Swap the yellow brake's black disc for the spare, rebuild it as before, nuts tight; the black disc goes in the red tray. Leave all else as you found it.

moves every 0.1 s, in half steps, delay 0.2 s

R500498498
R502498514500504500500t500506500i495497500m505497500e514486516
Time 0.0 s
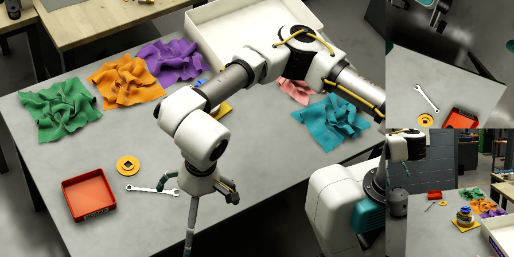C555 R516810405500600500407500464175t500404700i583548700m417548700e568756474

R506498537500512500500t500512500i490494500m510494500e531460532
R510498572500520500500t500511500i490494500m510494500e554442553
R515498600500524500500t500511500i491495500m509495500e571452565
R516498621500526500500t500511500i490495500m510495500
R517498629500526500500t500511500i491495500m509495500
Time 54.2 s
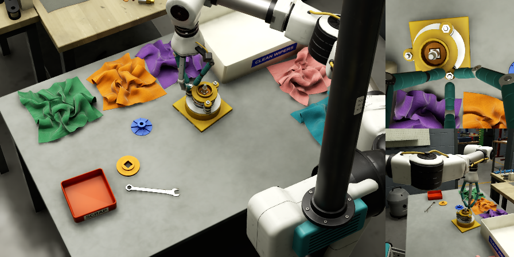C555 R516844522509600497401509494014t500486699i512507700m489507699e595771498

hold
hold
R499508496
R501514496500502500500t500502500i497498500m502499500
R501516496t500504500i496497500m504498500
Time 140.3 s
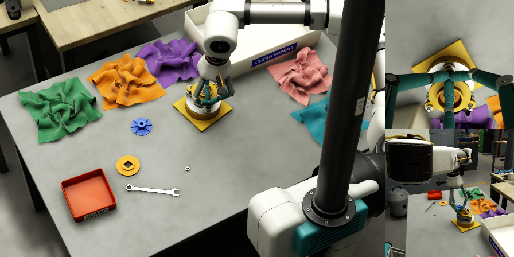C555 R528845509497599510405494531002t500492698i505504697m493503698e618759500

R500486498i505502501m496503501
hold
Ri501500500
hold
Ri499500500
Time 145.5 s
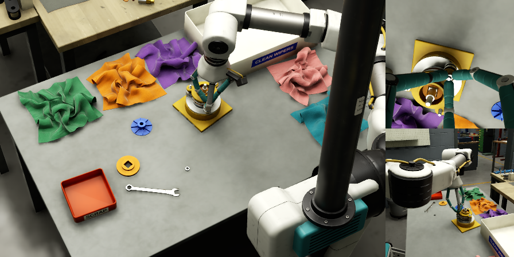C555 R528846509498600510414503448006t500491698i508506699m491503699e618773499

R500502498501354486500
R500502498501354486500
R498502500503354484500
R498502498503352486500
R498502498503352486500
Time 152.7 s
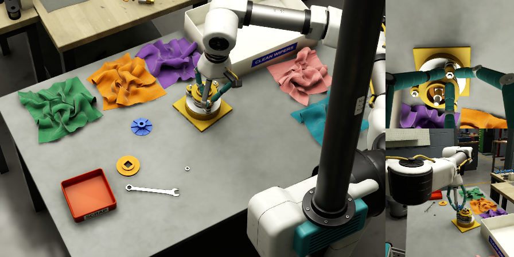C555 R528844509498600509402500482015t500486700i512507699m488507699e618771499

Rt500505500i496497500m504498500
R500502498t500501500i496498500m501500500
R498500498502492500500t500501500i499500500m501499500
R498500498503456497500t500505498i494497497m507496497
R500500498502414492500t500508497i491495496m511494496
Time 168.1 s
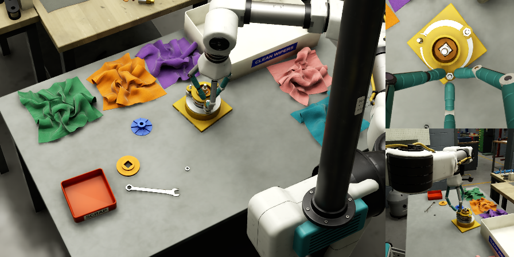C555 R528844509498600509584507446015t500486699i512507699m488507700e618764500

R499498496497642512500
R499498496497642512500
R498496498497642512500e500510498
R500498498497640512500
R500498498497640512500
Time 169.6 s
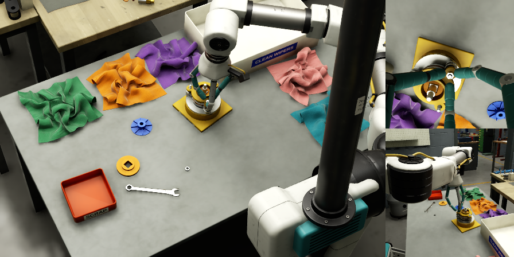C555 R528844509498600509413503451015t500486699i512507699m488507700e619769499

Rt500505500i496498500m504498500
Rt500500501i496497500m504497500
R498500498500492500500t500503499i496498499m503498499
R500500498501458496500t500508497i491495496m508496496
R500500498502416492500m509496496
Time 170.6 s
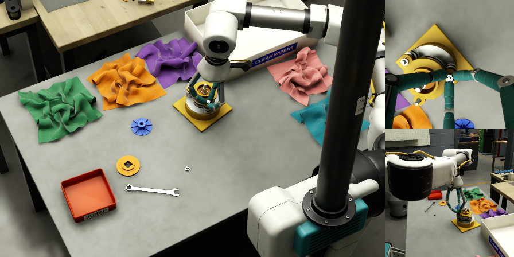C555 R528846509498600509460507408008t500490700i508508699m491504699e618768499

R500500500505366487500
R500498498505366487500
R500498498503364488500i494492497m506497498e502486502
R500498500503364488500i493492496
R500498500503366488500
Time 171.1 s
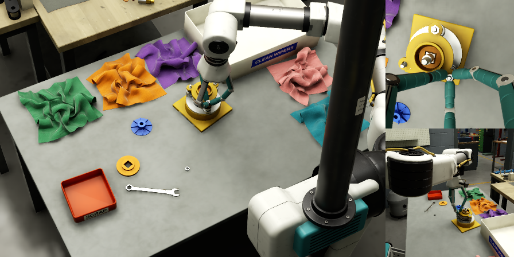C555 R528846509498600509553509415007t500490700i509504700m492505699e618766500

R500498498503366488500i493494497
R498498498503366488500t500506498i495495498m506497498
R498498498503366486500i494495498m506496498
R498498498503366486500t500508497i493494497m506495498
R498498498503366488500e500488500
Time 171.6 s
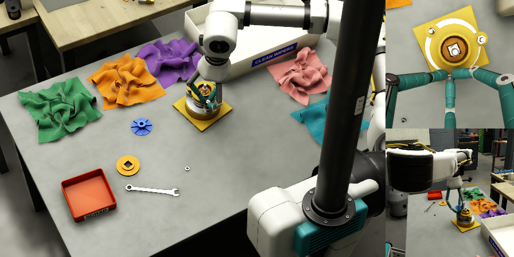C555 R528846509498600509600503495007t500490699i509504699m492505699e618763500

R500498498503366488500t500507497i492494496
R500498498503366488500t500504499i496494498m504498499
R500498498503364488500i498493498
R498498498503364488500i497494498
R498498498503366488500t500506498m504497498
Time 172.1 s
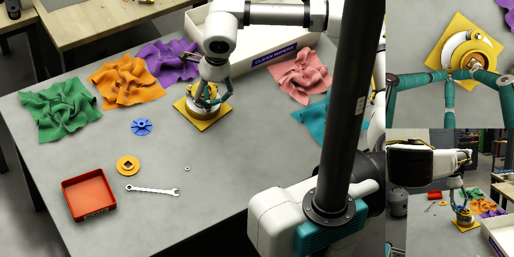C555 R528846509498600509561494579006t500490699i508505699m492505699e618761500

R498498498503366486500i494496497m504496498
R498500498503366486500i493495497m505495497e498490502
R498498498503366486500t500507498i492495497m506494497
R500498498503372488500
R500498498502408492500
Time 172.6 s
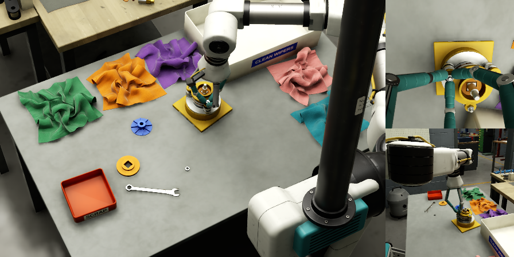C555 R528846509498600509470491595007t500491699i509504699m492505699e617760500

R500496498501448496500i493494497
R500496498500478498500t500506498i494494498m505496498
R498496498500490498500t500505498i496495498m504497498
R498496498500494498500
R498498498500494498500
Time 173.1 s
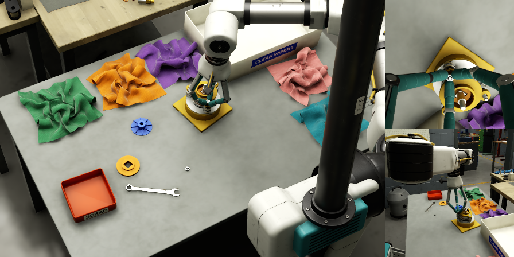C555 R528846509498600509427492568007t500491699i509505699m491505699e618758500

Ri495496498
R500498498500494500500
R498496498500490500500
R498496498500486500500
R498496498500484498500
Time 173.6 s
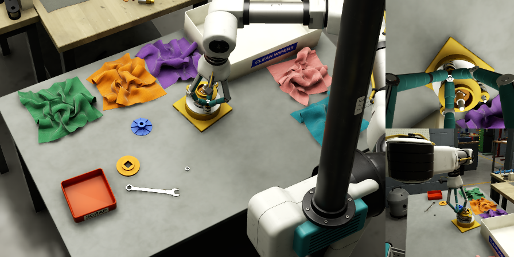C555 R528846509498600509424493565007t500491699i509505699m491505699e617758500

R500496498500482498500
R501496496500482498500
R501498496500484498500
R498498498502488498500
R498498498
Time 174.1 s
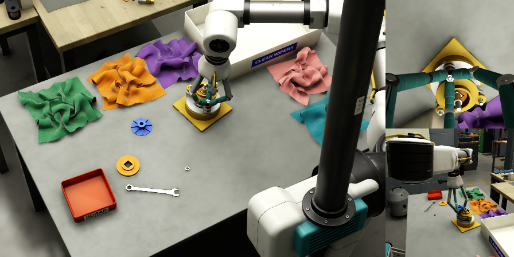C555 R528845509498600509417493555007t500491699i509505699m491505699e617758500

hold
hold
R498496498
R498494498
R498492498
R500490498
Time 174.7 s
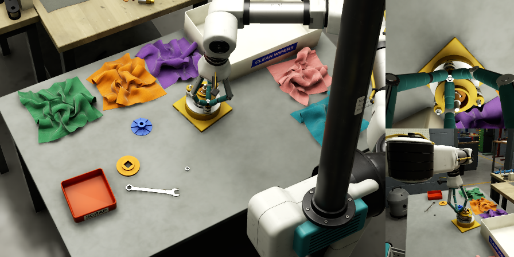C555 R528845509498600510415493552007t500491699i509505699m491505699e617758500

R500486498
R500484498
R498486498
hold
hold
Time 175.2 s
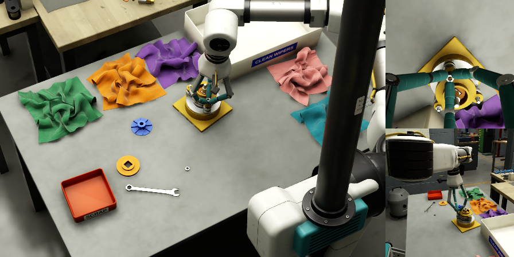C555 R528843509498600510415493552007t500491699i509505699m491505699e618757500

hold
R500486498t500504499i494497498
R501474496500502500500
R498466491498516502500
R497466485497532503500
R494472472495542503500
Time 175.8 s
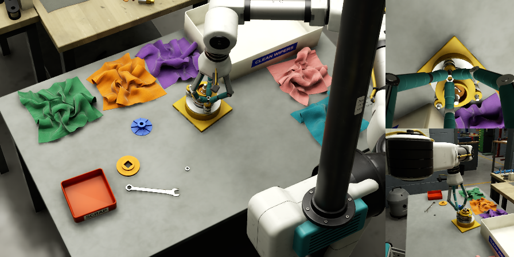C555 R528841509498600510415493552007t500490699i509505699m491505699e618756500

R494478462495548503500e494490501
R491484449497548503500
R489490438498550502500
R487494428498548502500
R486496423496550501500
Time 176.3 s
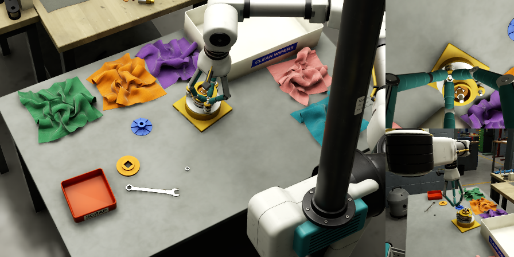C555 R527836503498600508433493574007t500490699i508505699m491505699e617754500

R486498423495550503500
R487500426495550503500
R490504434495550503500
R491510445496550501500
R492520453496548501500
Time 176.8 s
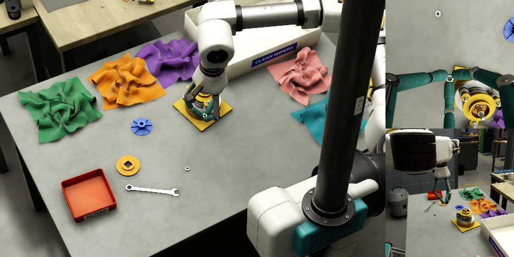C555 R525836488499600506462494593007t500490699i508505699m491505699e612754501

R492532459496548501500
R495546466498550502500i495496498m505497499
R496558472498550502500
R496566481498550502500
R497572487498550500500e493540496
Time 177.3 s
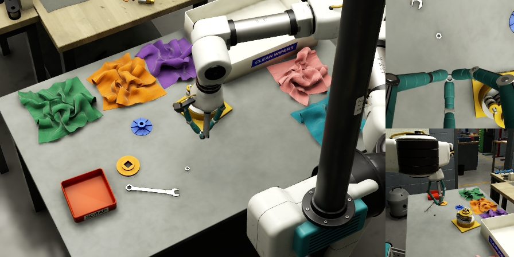C555 R523841479499600503497497600007t500490699i509505699m491505699e608758501

R499572494498550500500e495538497
R499568496498548500500
R500560498498548502500
R500550500498546502500
R500536498498534500500
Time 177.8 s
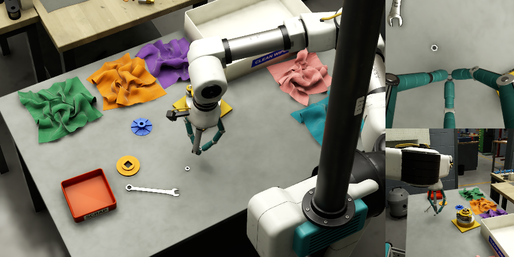C555 R523856476500600501533499595007t500490699i509505699m491505700e606766500

R500526498
R498518498
R498514498
hold
hold
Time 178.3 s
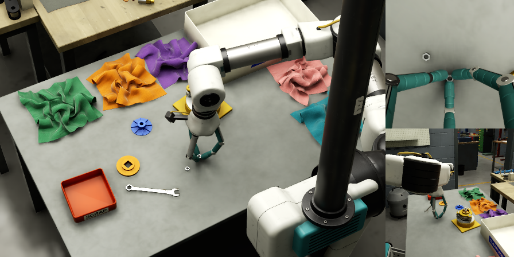C555 R523864476500600500552500585007t500490699i509505699m491505700e606771499

hold
Rt500504499i497497498m504498498
Rt500501500i499499500m501499500
Rt500499500i500501500m499500500
Rt500499500i501501500m498501500
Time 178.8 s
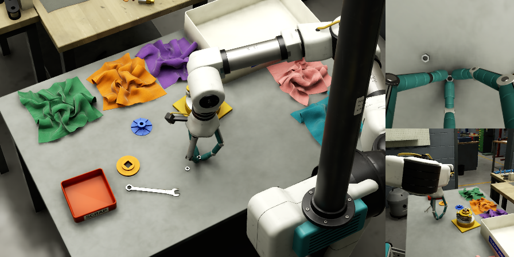C555 R523865476500600500552500585007t500490699i509505699m491505699e606771499

Rt500498500i502501500m498501500
Rt500498500i502501500m498501500
Rt500496500i503501500m497502500
Rt500498500i502501500m497502500
Rm498501500
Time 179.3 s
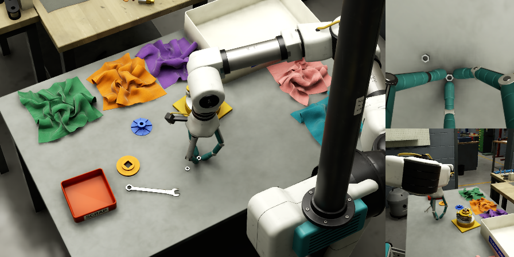C555 R523865476500600500552500585013t500487699i511506699m489506699e606771499

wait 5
R500474498
R500450498500508500500m501500500
R500418500500544502500
R500398500498584502500
R502386509498616502500i499500500m501500500e523454505
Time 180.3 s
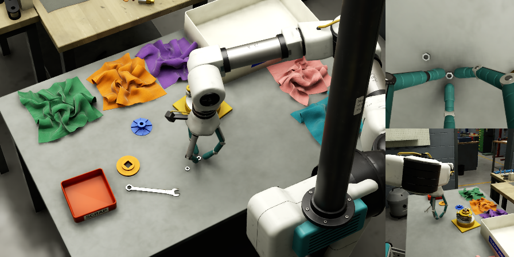C555 R523862476500600500553500585017t500486699i513507699m487507699e606770500

R504386517496630501500e526452504
R508406530496634499500
R509432543494636499500
R515460563494636499500
R517480581494636499500
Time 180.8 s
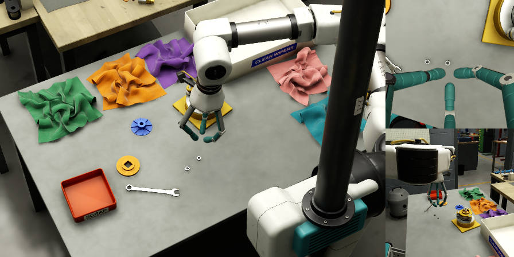C555 R523841479498600498596502526015t500486699i512507699m488507699e611761500

R523492599494636499500
R525498612492636498500e540502496
R527498619493636496500
R527498620493636496500
R526498618493636496500
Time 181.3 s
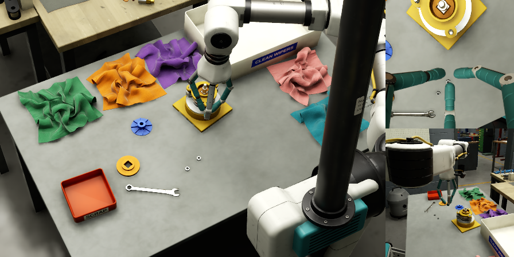C555 R527836496496600496576500435015t500486699i512507699m488507699e619760500

R525500612493636496500
R521508593491634494500
R517520571491628494500
R509534543495592497500
R506542522
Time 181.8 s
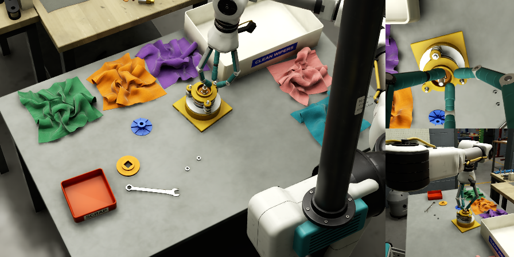C555 R532837520494600494488493401015t500486699i512507699m488507699e622761500

R503532507500520500500
hold
hold
R498500498
hold
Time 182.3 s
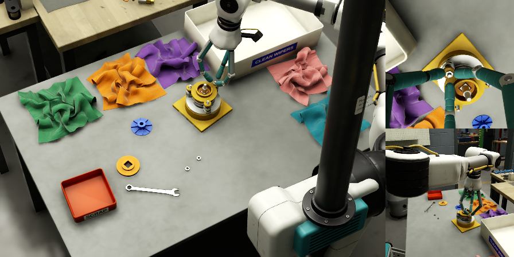C555 R534843526493600493450490414015t500486699i512507699m488507699e622764499

hold
R498498498497544495500e496494501
R498498498493588492500
R498496498491622492500
R501496496491634492500
R501496496492640492500
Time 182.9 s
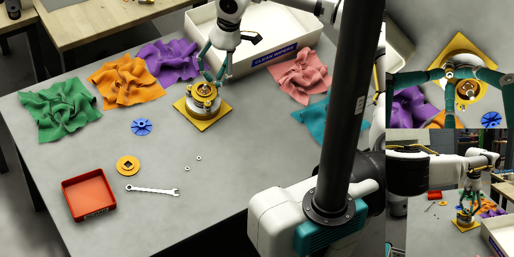C555 R534844526493600493433490426015t500486699i512507699m488507699e622764500

R500496498492634490500
R498498498493596492500
R498498498497554497500
hold
R500496498500506500500
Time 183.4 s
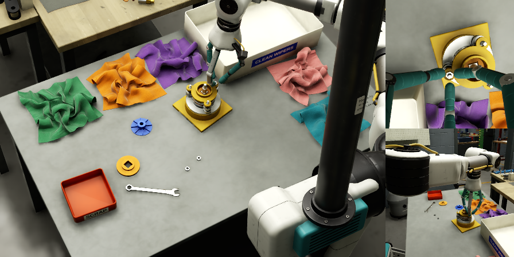C555 R534844526493600494401494508015t500486699i512507699m488507699e622764500

hold
hold
R498508498
R501516496t500503500i498499500m502499500
R501516496t500505500i496498500m504498500
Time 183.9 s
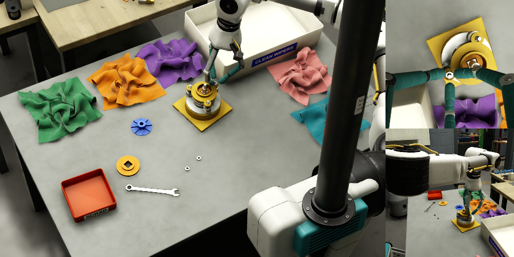C555 R534844526493600494402494517015t500486699i512507699m488507699e622764499

R500510498t500505500i496498500m504498500
Rt500505500i497498501m504497500
R498502498500492500500t500502499i499499500m502498499
R498504498503454503500t500506497i494496497m507496497
R498504498505410505500t500507497i492495496m508496496
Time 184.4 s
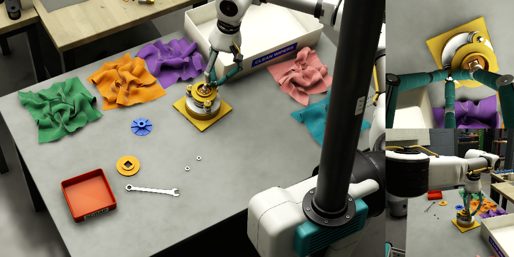C555 R534846526493600494402494517006t500490700i508505699m491505700e622765499

R500502498509376508500i493496497e498500500
R500502498510362508500m505497498
R501504496510356508500t500504499i496495498
R499504496510354508500t500505499i495493498m505498499
R498504498510354508500
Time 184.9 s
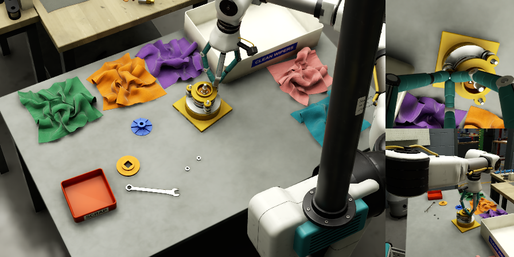C555 R534846526493600493414490450001t500493698i505505698m494503697e622764499

R498504498510354508500
R498504498510352510500t500505498i495492497m506498498
R498504498510352510500
R501504496510352508500
R501504496510354508500i496492498m508500498e498500500
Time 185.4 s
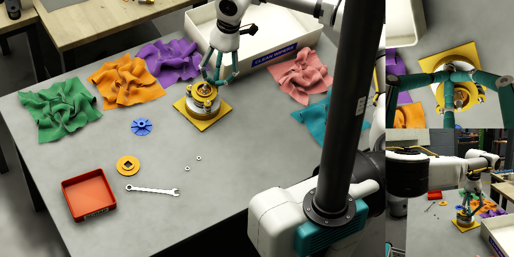C555 R534845526493600493500493400001t500493698i505504698m493503698e622765499

R499504496510354508500
R498504498510354510500i496492498m509502498
R499506496510352510500
R501506496510352510500
R501506496510352508500i496491497m510503498
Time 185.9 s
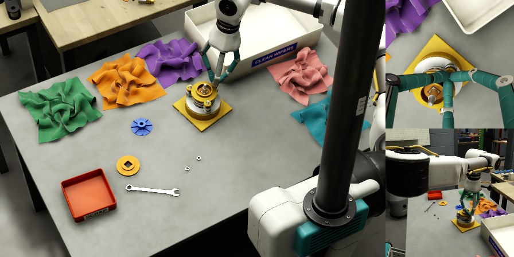C555 R533845526493600493586503449001t500493698i505504698m493501698e622765499

R501506496510354508500
R501506496510354508500
R501506496508354510500
R501506496508352510500e500502500
R500506498510352508500i493494497m509503498
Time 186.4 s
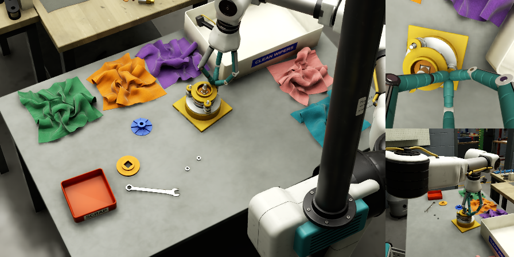C555 R533845526493600494587509548001t500493698i506502697m493502698e622765499

R500506498510352508500
R500506498510354508500
R500506498510354510500
R500506498510354510500i491496497
R500506498510352510500
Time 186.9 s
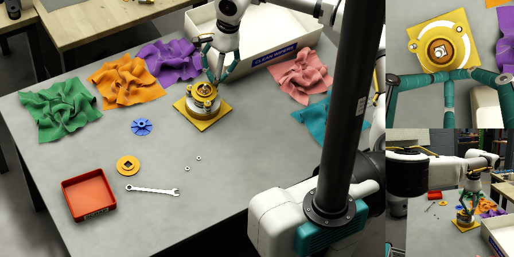C555 R534845526493600494502507600001t500493698i507501697m494503697e622765499

R500506498509360508500
R500508498507398506500t500503499i494497498m506501499
Rt500502499i495498498m504501499
R500504498t500501500i499499500m501499500
R500500498t500499500i501499500m499499500
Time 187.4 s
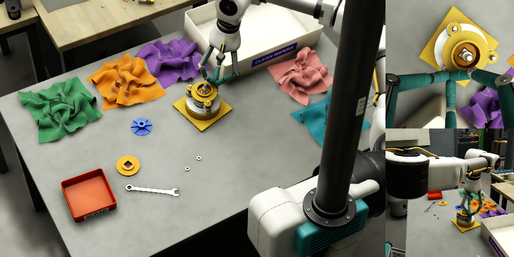C555 R534845526493600493422499563000t500493698i506502697m495505697e622766499

R500494498i501500500m498500500
R501488496t500499500i501500500m497501500
Rt500499500i501500500
Rm499500500
R498494498t500497500i502502500m498501501
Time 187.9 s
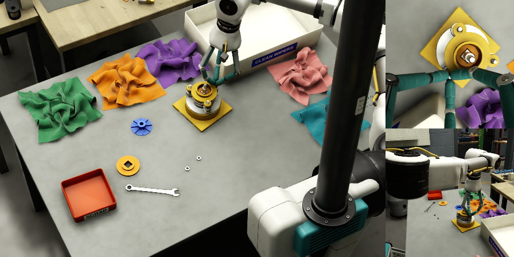C555 R534845526493600493419498559005t500491698i508503698m492505697e622766499

Rt500497501i503503501m498501502
Rt500497501m497501502
Rt500498501i502502501m498501501
R498498498498524498500
R498498498495568495500i501501501e498496502
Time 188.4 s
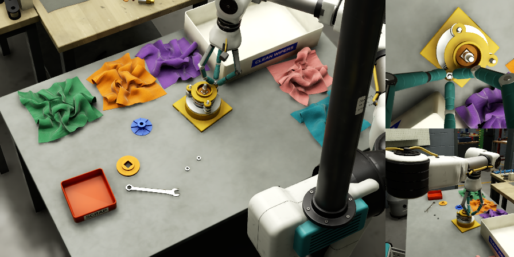C555 R534844526493600493419498559012t500487699i511506699m489506699e622765499

R500498498493608492500
R500498498492632492500
R500496498492642490500
R498498498490644490500
R498498498490644490500
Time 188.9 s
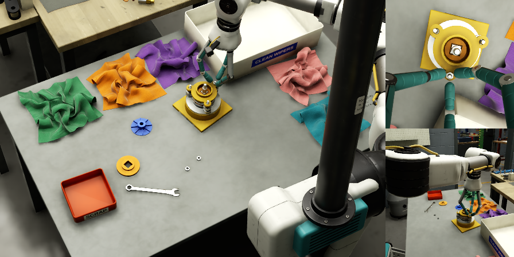C555 R534844526493600493466504594014t500487700i512507700m488507699e622764499

R498498498490646490500
R501498496492646490500e500498500
R501498496492646490500
R500498498492644490500
R498498498492644492500
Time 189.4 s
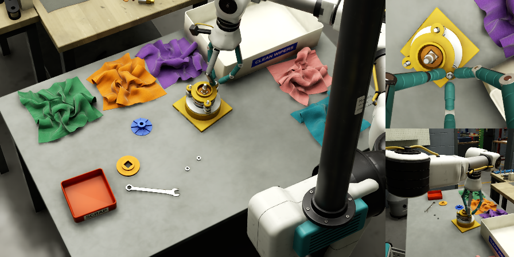C555 R534844526494600493564509576014t500487700i512507700m488507699e622765499

R498498498492646492500
R498498498490646490500
R500496498490646490500e496498501
R500498498490646490500
R498496498492644490500
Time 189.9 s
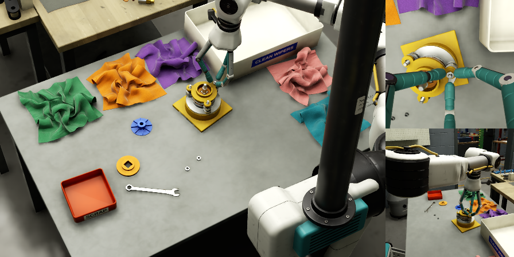C555 R534844526493600493598506483014t500487700i512507700m488507699e622764499

R501498496492644490500
R498498498490644490500
R500498498490646490500
R498498498490646490500e498498500
R498498498492646490500
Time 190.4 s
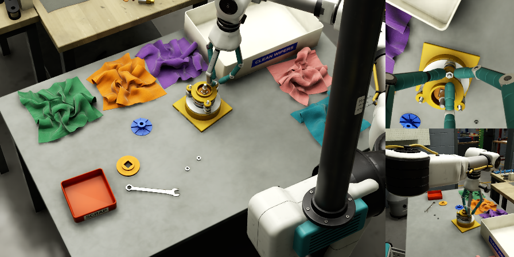C555 R534844526493600493536496407014t500487700i512507700m488507699e622764499

R498496498492646490500
R498496498490646490500
R500496498490646492500
R500498498490644492500
R500498498492644490500e500498500
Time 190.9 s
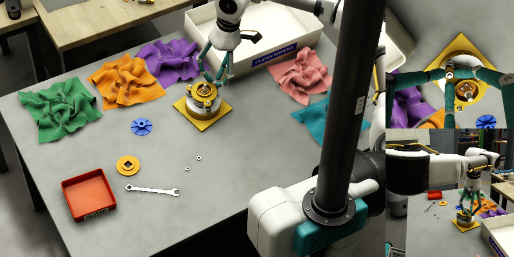C555 R534844526493600493437491423014t500487700i512507700m488507699e622763500

R498498498490644490500
R498496498492620492500
R498496498495578495500
hold
hold
